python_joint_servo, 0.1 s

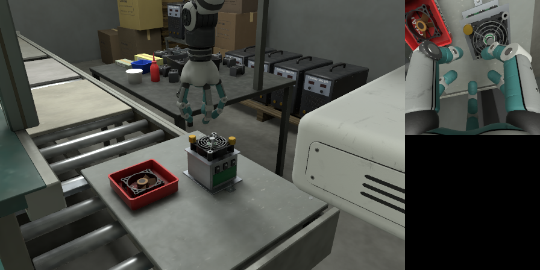R joints 9 48 92 1 39 156, 632 -93 226, 1 0 -100, -97 -24 -1, 56, tips 0 -37 147, 34 -11 146, 21 29 146, -21 29 146, -34 -11 146. Torso joints 855. Base. Camera 28 452 566, 66 -60 -44, -68 -73 -1
arm.servo_j([0.164, 0.845, 1.611, 0.009, 0.677, 2.729])
arm.gripper.move(0.056)
arm.move_thumb(0.000, -0.037, 0.147)
arm.move_index(0.034, -0.011, 0.146)
arm.move_middle(0.021, 0.029, 0.146)
arm.move_ring(-0.021, 0.029, 0.146)
arm.move_little(-0.034, -0.011, 0.146)
torso.move(0.855)
base.move(0.000, 0.000, 0.000)

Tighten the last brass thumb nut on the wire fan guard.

arm.servo_j([0.162, 0.759, 1.712, 0.000, 0.671, 2.659])
arm.gripper.move(0.060)
arm.move_thumb(0.000, -0.038, 0.146)
arm.move_index(0.036, -0.012, 0.146)
arm.move_middle(0.022, 0.030, 0.146)
arm.move_ring(-0.022, 0.031, 0.146)
arm.move_little(-0.036, -0.012, 0.146)
